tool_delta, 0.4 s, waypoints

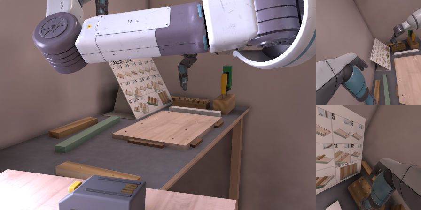R 134 289 1804, 0 100 -1, -6 1 100, 49, tips 21 9 153, 22 102 152, 8 55 93. L -202 -55 1300, 0 100 0, 10 0 -100, 119, tips 21 14 152, 30 -130 154, 6 -130 154. Base. Camera 1259, 0 21 98, 100 0 0

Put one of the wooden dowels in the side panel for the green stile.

R502500556500501500478t503515480i503484483m500500500 L500500500t500500500i500500500m500500500 B500500500
